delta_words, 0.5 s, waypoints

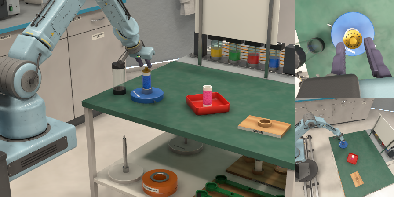R -38 611 1939, 29 86 41, 83 -2 -55, 31. Base. Camera 762, -1 37 93, 100 2 0

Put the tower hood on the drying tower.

R left 68 up 25 away 24 tipnear 19 ccw 28 tipright 1 open 41 B500500500
